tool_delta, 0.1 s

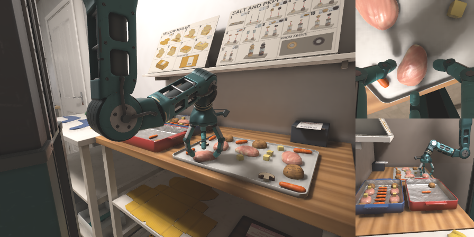R 79 233 596, 0 100 0, -13 0 -99, 71, tips 0 -44 152, 38 22 152, -38 22 152. Base. Camera 270, -1 19 98, 100 5 0

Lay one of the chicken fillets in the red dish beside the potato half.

R499500520500500499501t500500500i500500500m500500500 B500500500
